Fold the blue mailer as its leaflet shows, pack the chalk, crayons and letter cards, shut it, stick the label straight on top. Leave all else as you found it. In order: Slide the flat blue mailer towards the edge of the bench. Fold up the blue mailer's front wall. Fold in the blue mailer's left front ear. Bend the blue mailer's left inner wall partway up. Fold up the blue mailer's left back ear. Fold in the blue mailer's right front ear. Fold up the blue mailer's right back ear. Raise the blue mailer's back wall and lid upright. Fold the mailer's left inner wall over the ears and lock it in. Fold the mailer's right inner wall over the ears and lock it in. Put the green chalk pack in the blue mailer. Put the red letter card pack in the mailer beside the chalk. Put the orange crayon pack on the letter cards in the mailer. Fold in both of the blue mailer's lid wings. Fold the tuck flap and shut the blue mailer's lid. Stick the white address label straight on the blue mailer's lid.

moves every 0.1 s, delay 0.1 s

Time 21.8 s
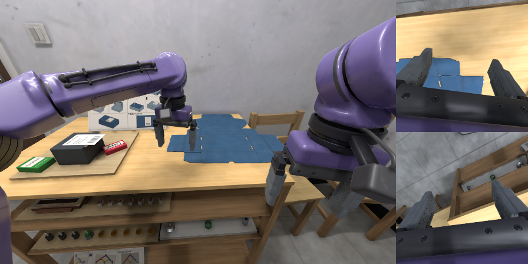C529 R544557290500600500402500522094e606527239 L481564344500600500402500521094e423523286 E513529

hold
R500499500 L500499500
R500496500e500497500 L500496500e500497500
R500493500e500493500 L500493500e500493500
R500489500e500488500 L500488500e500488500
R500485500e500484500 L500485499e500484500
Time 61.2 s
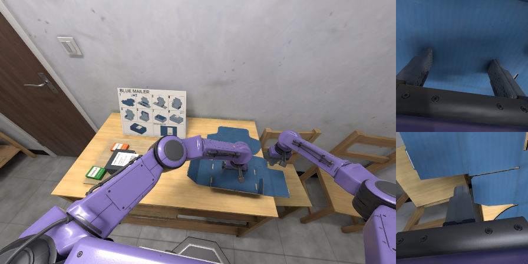C548 R602678352500600500401500515000e610590276 L544679339501600508401500515094e477583306 E509548

R496512503
R492511503
R490506504
R490501503
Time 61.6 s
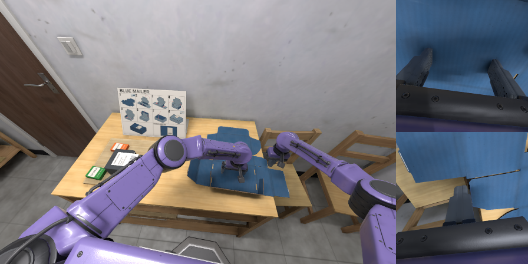C548 R600681352500600500401500515000e609592277 L544679339501600508401500515094e477583306 E509548

R493499503500500500500
R493495503
R493490502
R492484502
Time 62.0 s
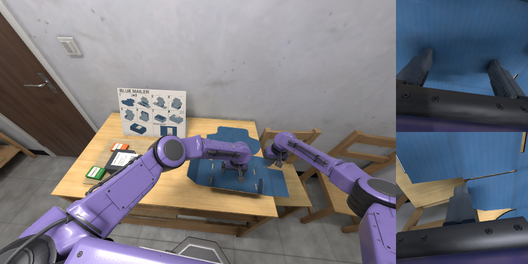C548 R599680353501600500401501515000e608591278 L544679340501600508401500515094e477583307 E509548

R490479502500498501500
R485475503500493502500e506491497
R480473504501486502500e506492496
R475477505503472504500e506495496
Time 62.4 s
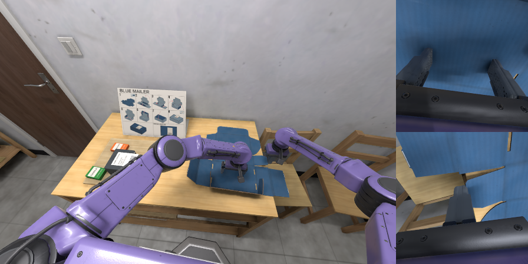C548 R597673353501600501401501513000e610587277 L544679339501600508401500515094e477583307 E509548

R473485505504460505500e504498497
R472499505505451505500e501505498
R474507506505448505500e497511499
R474513505506447505500
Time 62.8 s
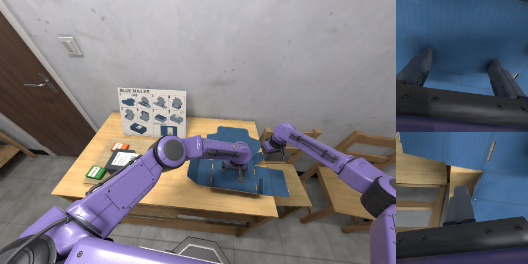C548 R588666355495600505404497471000e612586276 L544679339501600508401500515094e477583306 E509548

R475513505506447505500
R476514505506448505500
R477516505506450505500e488516506
R477518505505458504500e485518508
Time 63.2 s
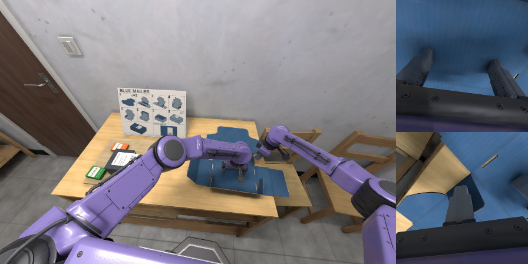C548 R578671356485599505449497414000e609592277 L544679339501600508401500515094e477583306 E509548

R475519504504467503500
R472517505502480502500
R472513506501491501500
R480509505
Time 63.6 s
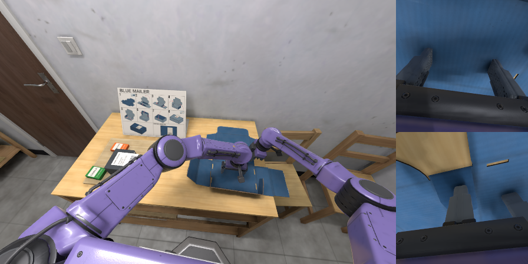C548 R570676357480598503484500401000e604596280 L544679339501600508401500514094e477583306 E509548

R492504503
R508499501
R521495500500500501540
R530490500500501500540e514496491
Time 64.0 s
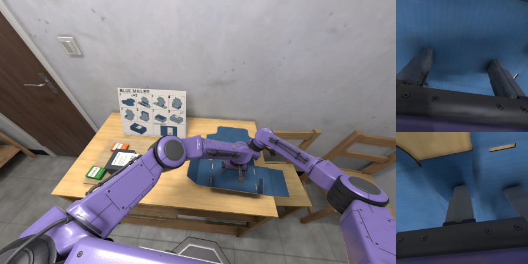C548 R566677358480598503486500401000e603596281 L544679339501600508401500514094e477583306 E509548

R530487501500500499540
R525487501499500496540
R522490501498500491540
R517494501497500486519
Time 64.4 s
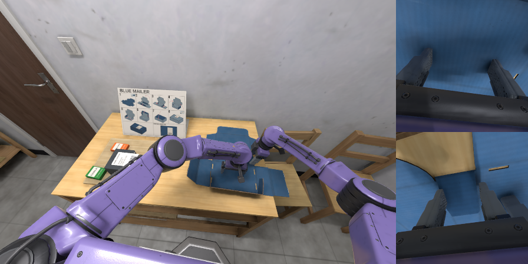C548 R576672358482598503485500401080e606593279 L544679340501600508401500514094e477583307 E509548

R516498501497500483514
R510499501498500487500
R506500500
R501501494
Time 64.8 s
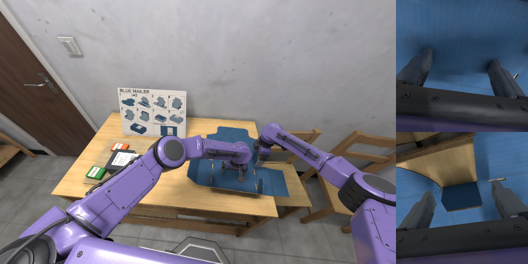C548 R581670357500600500485500401094e605590281 L544679339501600508401500514094e477583306 E509548

R499499487498500500500e510500491
R498491482495500501500
R498483481492500502500
R498480478490500502500
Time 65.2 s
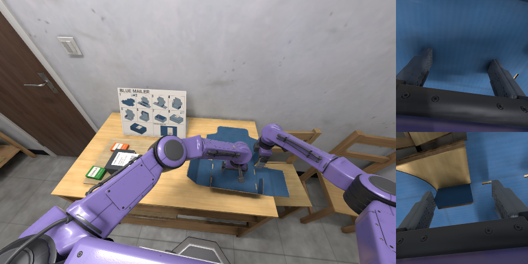C548 R580669353500600499485499401094e608590279 L544679339501600508401500515094e477583306 E509548

R497481475489500501500
R496486471
R495491468494500501500e516494485
R495498466e518498481
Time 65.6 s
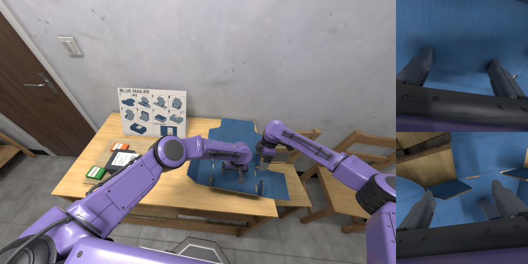C548 R579661345499599489485489402094e611585277 L545679339501600508401500516094e477583306 E509548

R495504465
R496509467495500501500 L499510503501499500500
R497513470494500501500
R498516480496500501500
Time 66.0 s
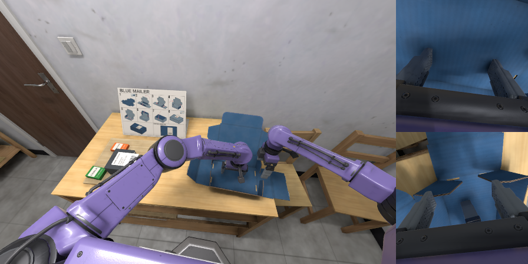C548 R577659333498599488485488402094e619583269 L545679339501600508401500516094e477583307 E509548

R500517491500500500500
R501515501503500500500
R502514506503500500500
R503513509503500500500
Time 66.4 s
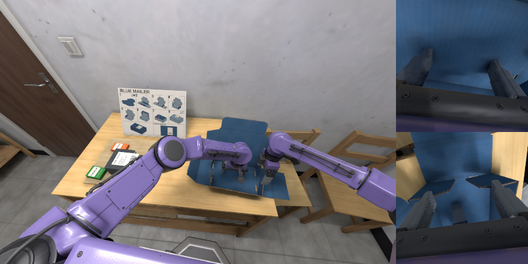C548 R576660329499600492485492401094e621584267 L545679340501600508401500516094e478584307 E509548

R503513509503500500500
hold
hold
R501512502
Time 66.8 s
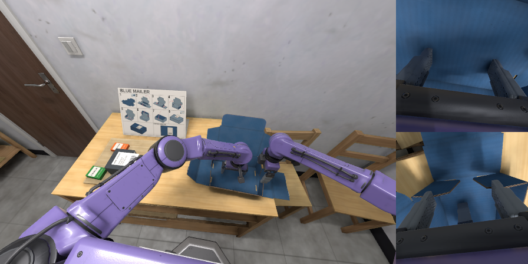C548 R577660332500600500485500401094e622584265 L545679340501600508401500516094e478583307 E509548

hold
hold
hold
R500510495493500501500
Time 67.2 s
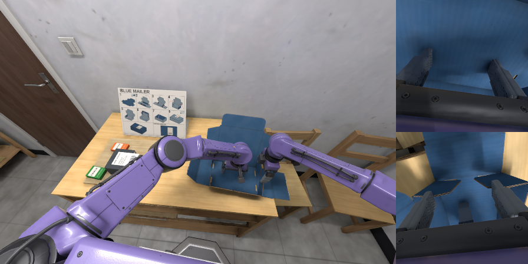C548 R577660332500600501485501401094e622584265 L545679340501600508401500516094e478583307 E509548

R498509490490501502500e497505503 L499511503
R497509487488502502500
R497510487489502502500
R499511491495502501500
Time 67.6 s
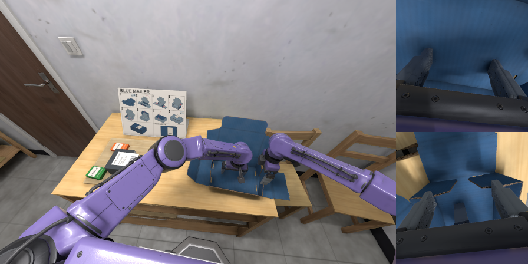C548 R576661328499600493483493402094e621584265 L545679339501600508401500516094e477584307 E509548

R500511496500501500500
R501510499502501500500
R501509500500500500500
hold
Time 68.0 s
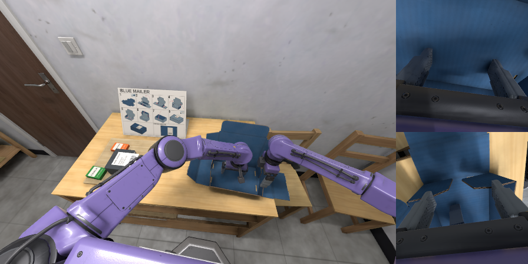C548 R575661326499600494482494402094e622584264 L545679339501600508401500516094e477584307 E509548

hold
hold
R501511503500501500500
R501512505501502500500
R502514506502502500500
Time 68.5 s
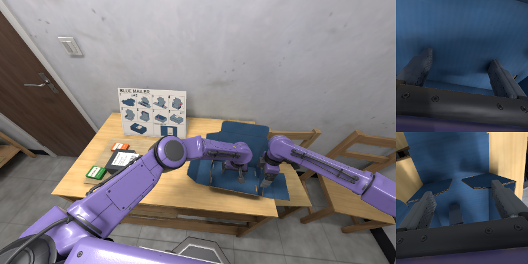C548 R575661326499600493482493402094e622584264 L545679339501600508401500516094e478584307 E509548

R503516506502501500485
R504518506503500499500
R503518505504500499485
R503518504503500500500
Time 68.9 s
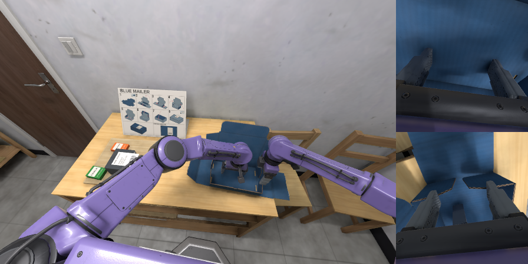C548 R576662328500600498481498402078e622584264 L545679340501600508401500516094e478584307 E509548

R502515502501500500487
hold
R502512502499500500500
hold
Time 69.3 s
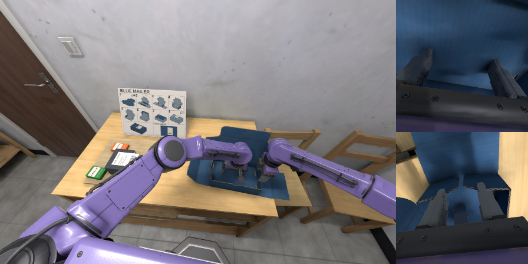C548 R576664329501600502481502402050e623585263 L545679339501600508401500516094e478584307 E509548

hold
L498496502
L497480501
L494459498
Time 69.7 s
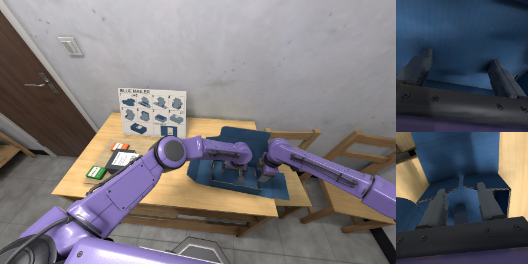C548 R576664329500600502481502402050e623585263 L544679339501600508401500516094e476581308 E509548

R501513500 L490445494500500500461e478449513
L478445495e468447513
L465453499e460454513
L451469507
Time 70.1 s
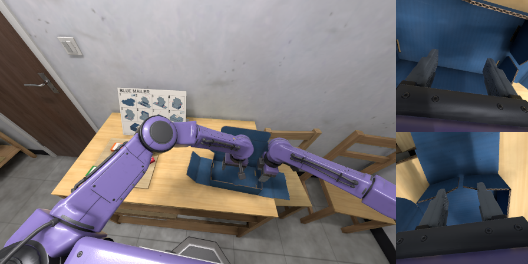C548 R576664329501600502481502402049e622585263 L539660337502600509401500516055e466562312 E509548

L443483511499500499500
L439493514497500494500e433483510
L439496514494501487500e418495508
L439500514493502483500e408508503
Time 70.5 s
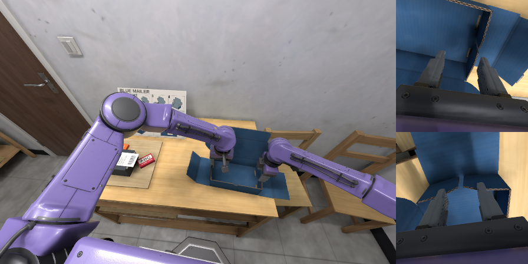C548 R576664329500600502481502402049e622585263 L519653340506599508401505516055e443555316 E509548

L439503514492503481500
L440509514493503480500
L442513514493503480500
L442517514493502480500e430540474
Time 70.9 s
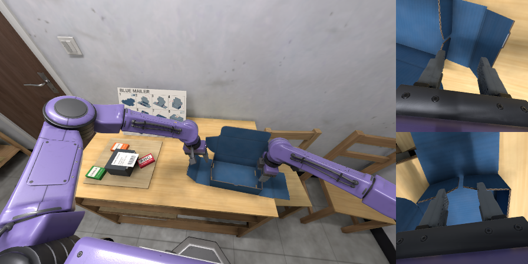C548 R576663329501600502481502402049e623585263 L500654344527596500405527517055e419559314 E509548

L446519513493502481500e442541472
L459529510494502485500e465540479
Re499506500 L478538507496502489500
L499540502
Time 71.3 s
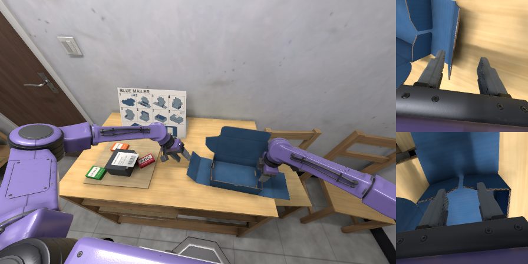C548 R576664329501600502481502402049e623585263 L480660348549587491415550517055e397574305 E509548

L513534500
L524514498501500506500
L529499496502500512500
L533488496503500511500
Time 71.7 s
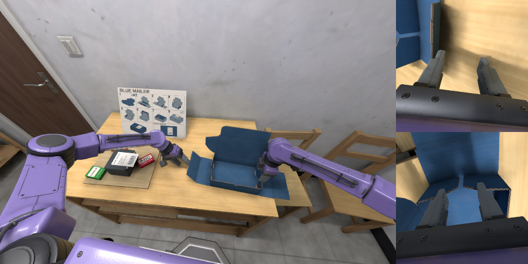C548 R576663329501600502481502402049e623585262 L483671347550586489416551517055e403579308 E509548

L534488494501500505500
L535492494498500491500
L533495494495500481500
L522498497496500482500
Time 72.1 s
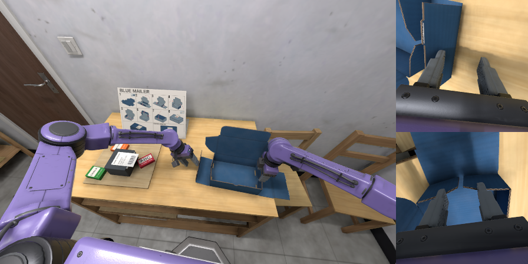C548 R576663329501600502481502402050e622585263 L493667345547588491414548518055e408575311 E509548

L511499500498500489500
hold
hold
hold
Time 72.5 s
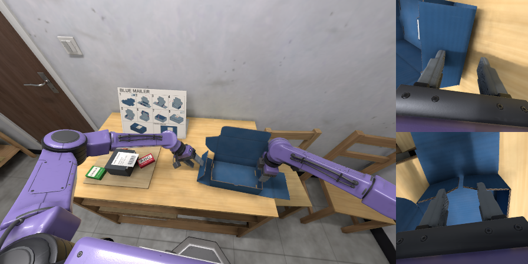C548 R576663329501600502481502402049e623585263 L499666344560579488423562516055e406582309 E509548

Le498505498
Le495512495
Le494519493
Le494522492
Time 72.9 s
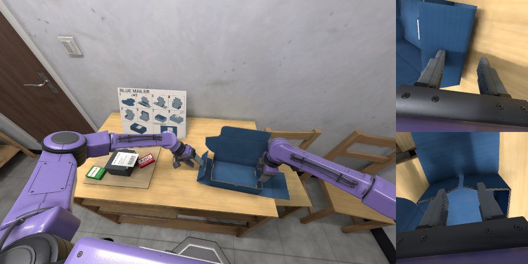C548 R576664329501600502481502402049e623585263 L499666344561579488423562516055e405584309 E509548

Le494522491
hold
hold
hold
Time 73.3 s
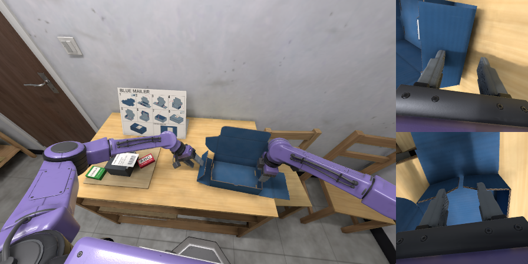C548 R576664329501600502481502402049e623585263 L499667344561579488423562516055e403591306 E509548

L517501498497500490500e502517495
L531499495495500481500
L540493493496500484500
L541487494499500496500
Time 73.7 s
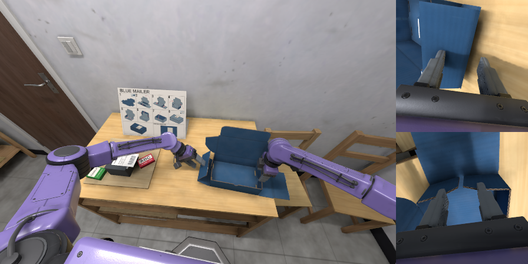C548 R576664329501600502481502402049e623585262 L505666343571569485432572513055e405598304 E509548

L543487493503501512500
L542492493505500523500e546464531
L531501496509499529500e551457529
L518509500513496530500e550458522
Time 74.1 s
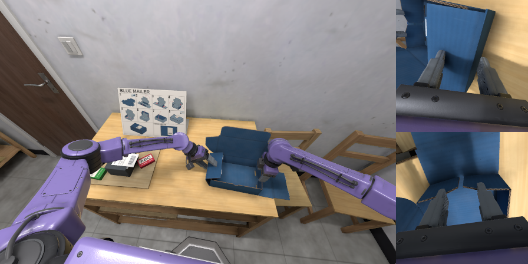C548 R576664329501600502481502402049e623585263 L518662340564576487426565515055e414591311 E509548

L507514505519492524500e540462514
L504516508524490516500e532471508
L502516510528489508500e523484504
L503516509530491505500e519499502
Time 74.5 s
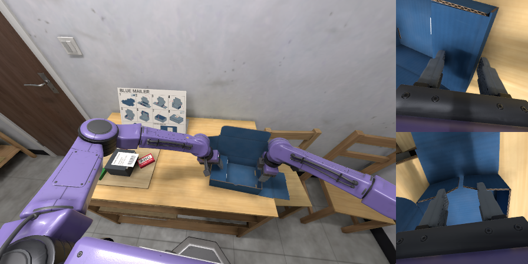C548 R576664329501600502480502402050e622585263 L522665340537592509408535519055e429577318 E509548

L504514509530492506500e522510501
L503511509529494510500e529514500
L500508509525496515500e535510499
L496508508519498520500
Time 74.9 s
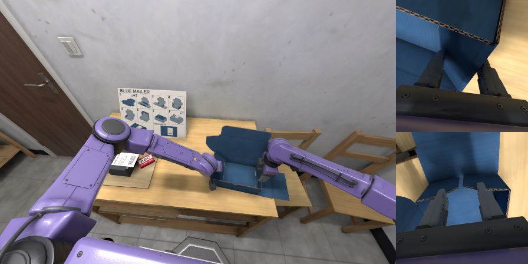C548 R576664329501600502480502402049e622585263 L523670343525583550404517520055e441579318 E509548

L491510508512499524500
L488511507507499525500
L490509506503499518500
L495505503501500510460
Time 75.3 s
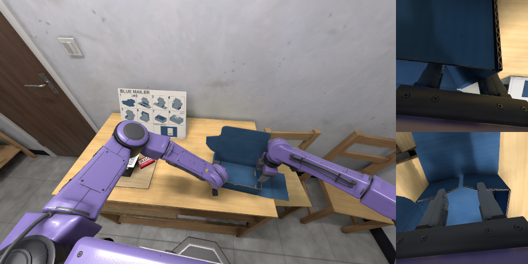C548 R576665329501600502480502402050e622585263 L520673345506578562402491520055e450580317 E509548

L499503502500500503460
L500502502500500501460
hold
R501513499 L500505503500498503500
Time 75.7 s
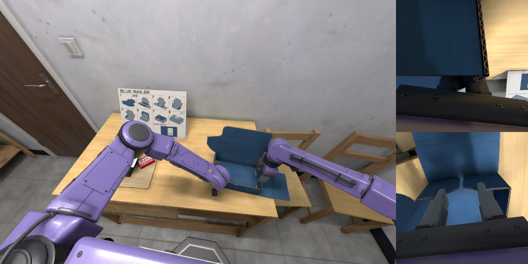C548 R577665329501600501481502402050e623585263 L519673345503578563403486521016e452580317 E509548

L500505503499498501500
L500505503498498497500
L500504503498498494500
L500503503497498493500
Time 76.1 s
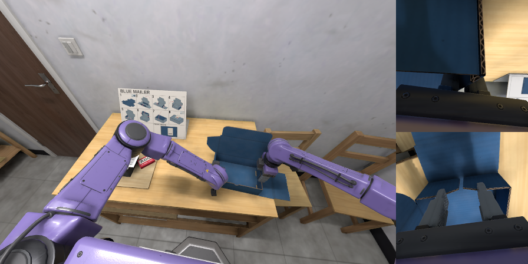C548 R576665329501600501481502402050e622585263 L519674345507578562403492521014e449580317 E509548

L499502503498499495492
L499502503499499498504
hold
L498502503
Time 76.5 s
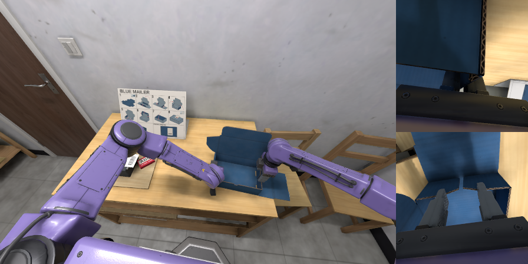C548 R576665329500600502480502402050e622585263 L519674345512579560402499521012e446580317 E509548

hold
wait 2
L498506503500499500509
L498510503
L498514503
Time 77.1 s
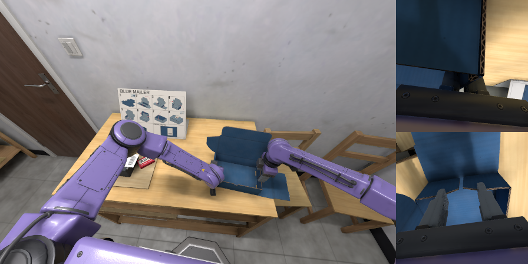C548 R576665329500600502480502402050e622586263 L519674345512579560402499521013e446580318 E509548

L498519503
L498522503500498501509
L498525503
L497521503
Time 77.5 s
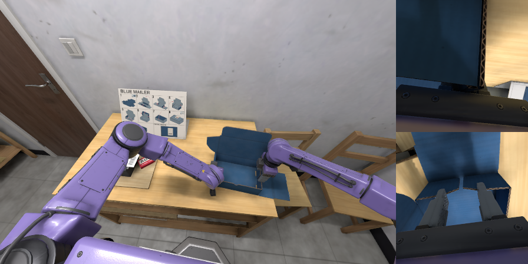C548 R576665329500600502480502402050e622586264 L520676346512579560402499522015e447581318 E509548

hold
hold
hold
R502501499499501500500 L498516504
R505489498499504500500 L498514504
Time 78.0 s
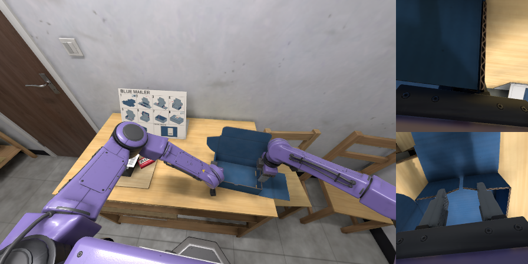C548 R576665329500600502480502402050e622586264 L520677346512579559402499521014e447581318 E509548

R514481497499515500500 L497513504
R523479498500526500460 L497511504
R532490496499534501460e511493480
R538501496499536501468
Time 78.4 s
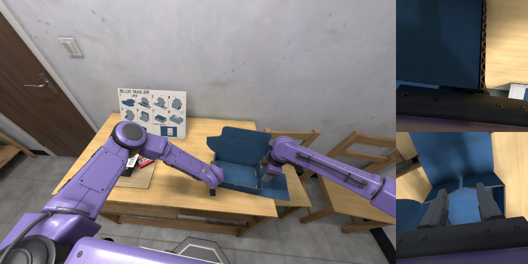C548 R580659327501600501465501406032e624582260 L519676345512580559402499521014e447581317 E509548

R541509494499537501500
R541511495500537500500
R540512494500537500500
R540513494499536500500
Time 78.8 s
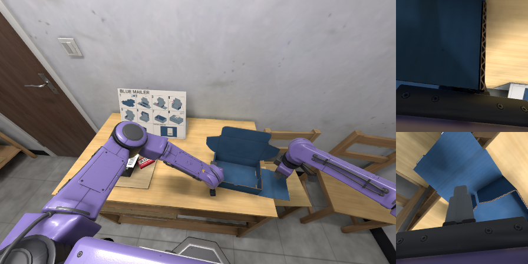C548 R595661324500600501423501436000e628580251 L519677345512580559402499521014e447581317 E509548

R540514494499536500500
R540516495499536500500e504502486
R536521495500536500500e502506491
R530527496500536500500
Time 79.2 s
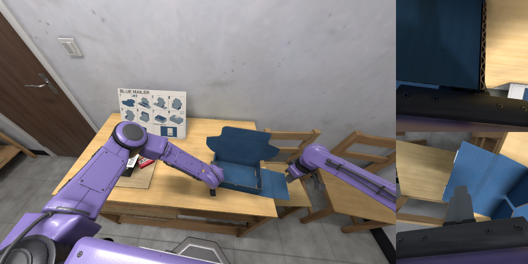C548 R608665322500600500404500471000e630580247 L519677345512580559402499521014e447581317 E509548

R519536498500533500500
R510540500499528500500
R503530501500518500500
R501515501
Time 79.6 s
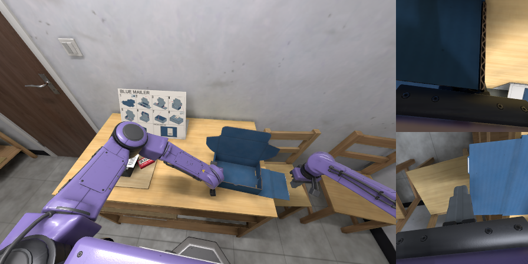C548 R616676320500600500401500512000e629583247 L519677345511580559402499521014e447581317 E509548

R500504502
hold
hold
hold
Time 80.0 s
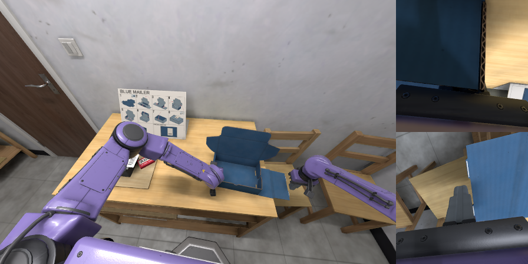C548 R617680320500600501402500520000e629584248 L519677345511580559402499520014e447581317 E509548

hold
R499501502499500500500
R499501503
hold
hold
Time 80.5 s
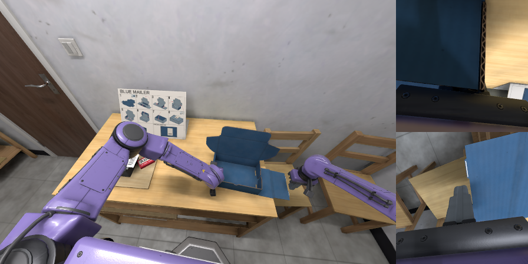C548 R616680320500600500402500520000e629584248 L519677345511580559402499520014e447581317 E509548

R501501502
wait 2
R500507504
R499511506500501500500
R496511506
